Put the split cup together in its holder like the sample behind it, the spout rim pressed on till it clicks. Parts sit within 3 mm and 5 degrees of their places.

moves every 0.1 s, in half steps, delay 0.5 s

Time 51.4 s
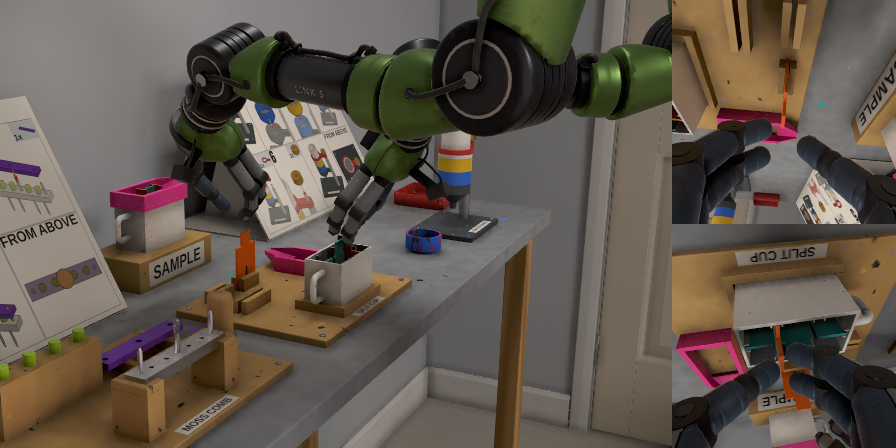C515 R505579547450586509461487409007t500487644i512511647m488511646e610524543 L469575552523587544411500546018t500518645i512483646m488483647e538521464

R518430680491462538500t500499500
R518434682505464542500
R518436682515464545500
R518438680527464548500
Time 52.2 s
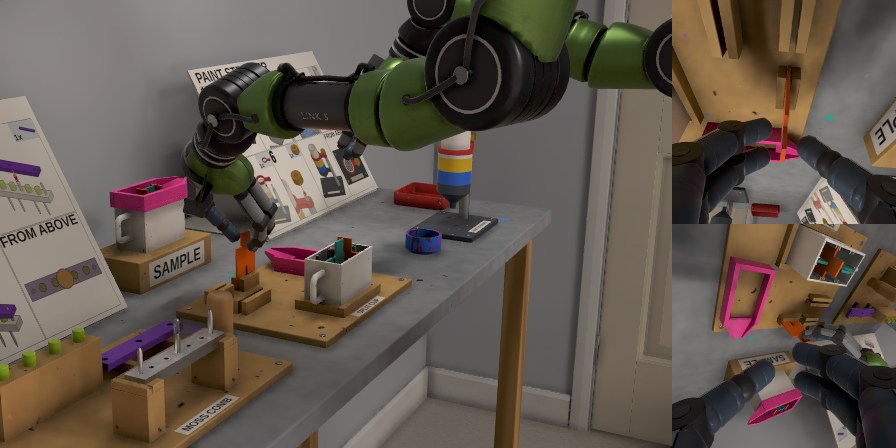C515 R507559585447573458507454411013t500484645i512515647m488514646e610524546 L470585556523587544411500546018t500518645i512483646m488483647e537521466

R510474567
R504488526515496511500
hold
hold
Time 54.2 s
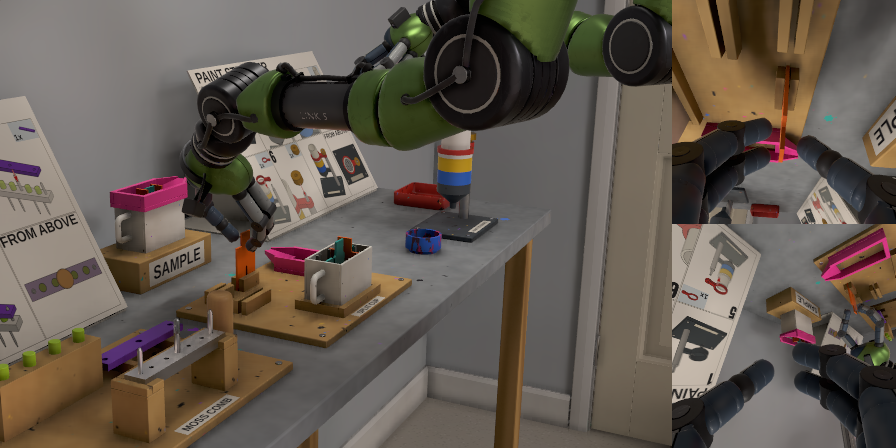C515 R510544627430561463547500412013t500484645i512515647m488514646e603522560 L470585556523587544411500546018t500518645i512483646m488483647e537521466

Lt500495500i500505500m500505500
Lt500499500i500505500m500505500
L500494498t500489494i500508496m500509496
L502484498t500478487i500517491m500517491
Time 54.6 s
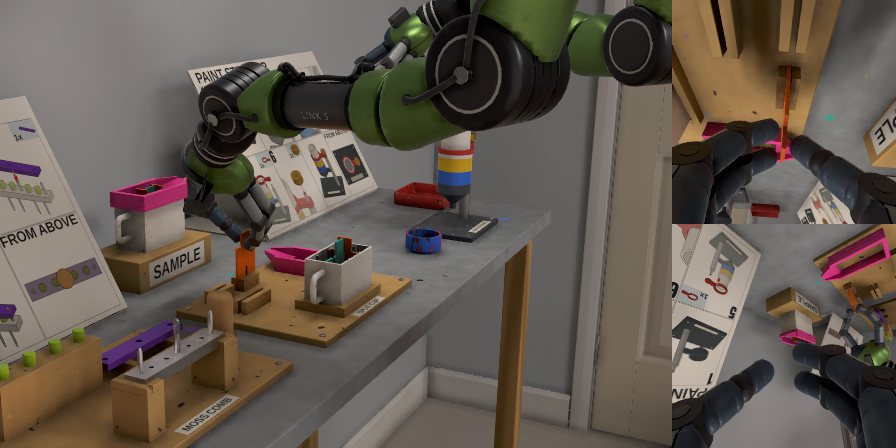C515 R510544627430561463547500412013t500484645i512515647m488514646e603522560 L470585556523587544411500546006t500512645i512489647m488489647e537521466

L502468498500494500500t500470479i500523486m500523486
L506450496500486500500t500472481i500522487
L515426493500462498500t500472482i500523487m500523487
L527410486502438496500
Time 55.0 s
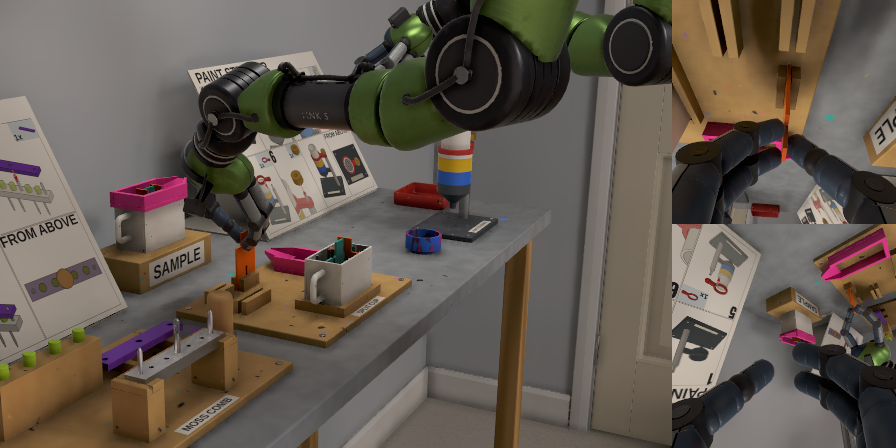C515 R510544627430561463547500412013t500484645i512515647m488514646e603522560 L470585556523587544411500546000t500510646i512492647m488493647e537521466

L548406475502416496500m500524486
L564414466502402496500
L581430457502394496500
L592446450502392496500
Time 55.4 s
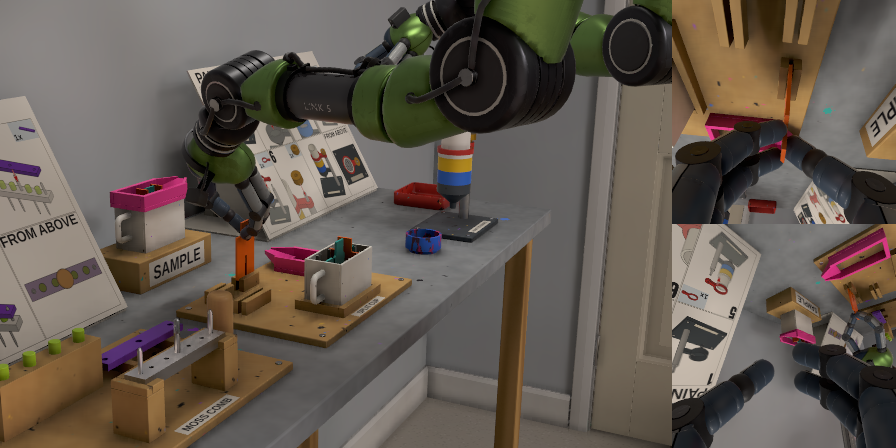C515 R510544627430561463547500412013t500484645i512515647m488514646e603522560 L471580555521587545409500542000t500507644i512493646m488493646e538521465

L596462446502390496500
L598476446502390496500
L589488452502392496500
L579500457500398496500
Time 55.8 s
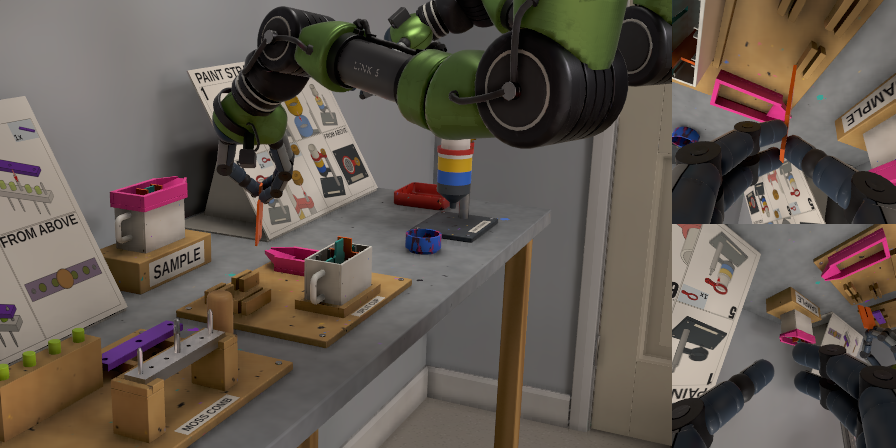C515 R510544627430561463548500412013t500484645i512515647m488514646e603522560 L478567552503586550400503502000t500507644i512493646m488493646e548523459

L560510468500416496500
L542518479498438496500
L525518488498462498500
hold
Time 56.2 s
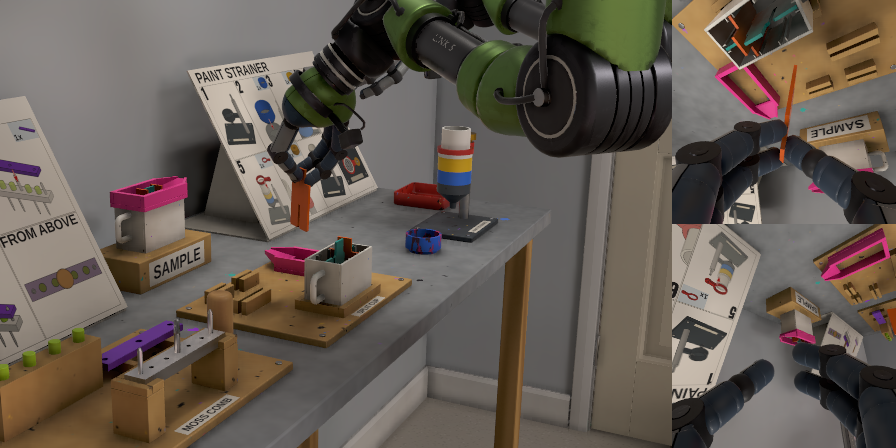C515 R510544627430561463547500412013t500484645i512515647m488514646e603522560 L492561545477586546415506447000t500507644i512493646m488493646e555524451

hold
L502502496500498498500
hold
hold
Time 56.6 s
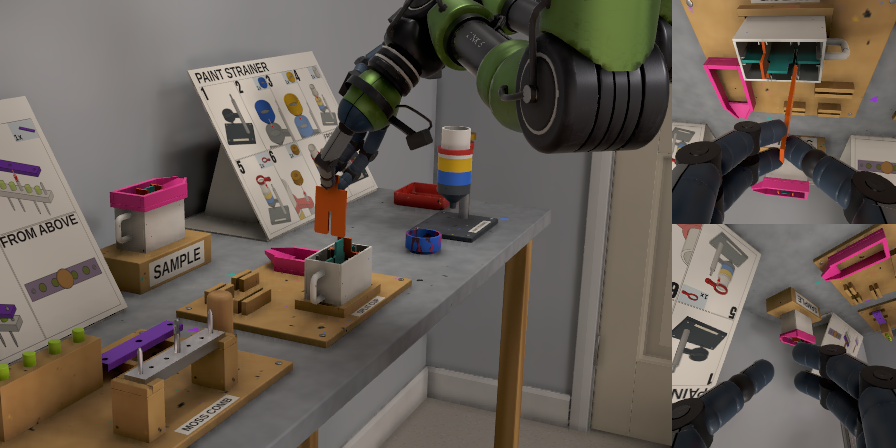C515 R510544627430561463547500412013t500484645i512515647m488514646e603522560 L500563540460586533446507416000t500507644i512493646m488493646e554524453

L502514498502498496500t500473483
L500528498504496494500
L500536498
L500536496
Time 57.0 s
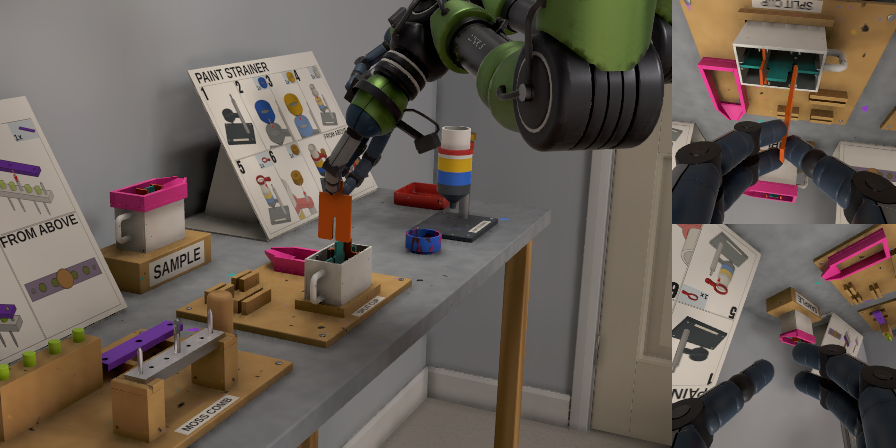C515 R510544627430561463547500412013t500484645i512515647m488514646e603522560 L501564539459586530451507413000t500507644i512493646m488493646e554524454

L502540496
L502546496
L502560496
L500570496t500474484m500526484
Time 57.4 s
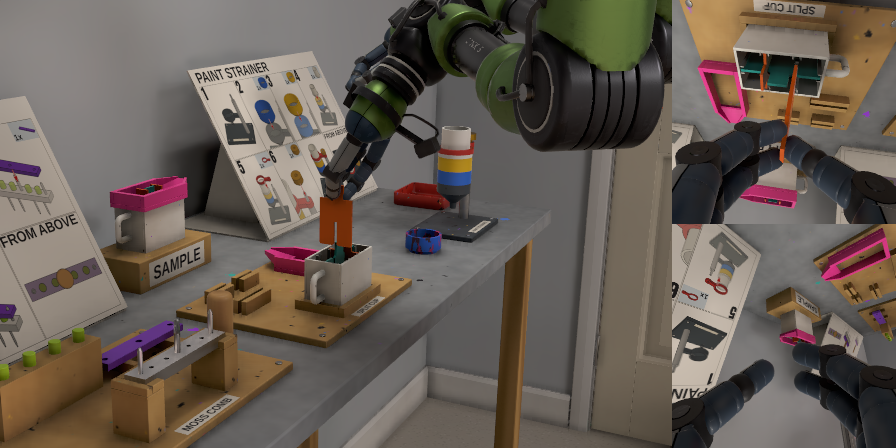C515 R510544627430561463547500412013t500484645i512515647m488514646e603522560 L501566540460587531452509413000t500507644i512494646m488493646e554524454

L500572496t500474483m500525486
L503572492
L502554494
L506548494t500480489m500521488
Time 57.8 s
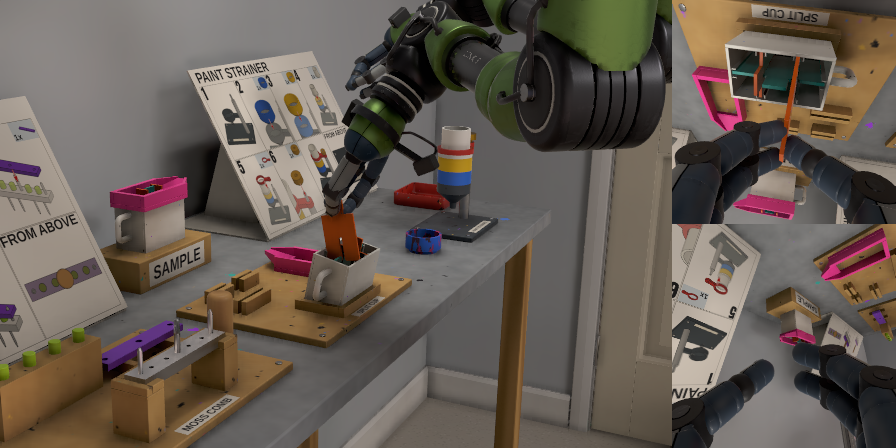C515 R510544627430561463547500412013t500484645i512515647m488514646e603522560 L501571540461586532453510412000t500506643i512493645m488493647e554524454

hold
hold
L511544493
hold
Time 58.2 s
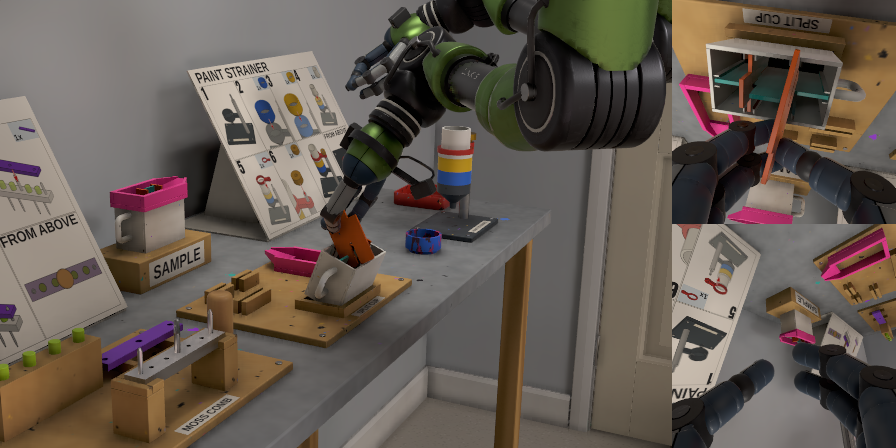C515 R510544627430561463548500412013t500484645i512515647m488514646e603522560 L500578540460586532453511412000t500500639i512490646m488495645e554524454

hold
L508532495
L504522496
L502514496
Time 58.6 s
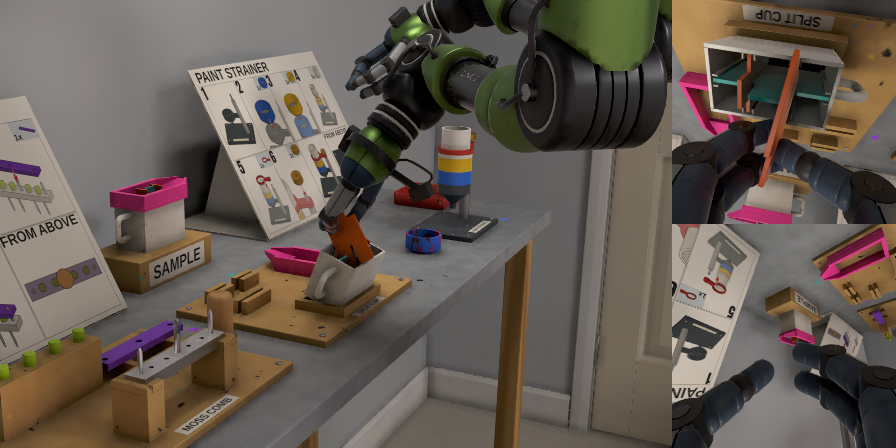C515 R510544626430561463548501412013t500484645i512515647m488514646e603522560 L500578540460585533453512412000t500500638i512490647m488496645e554524454

L500508498
L498504500
L498502500
L496500502
L494498502
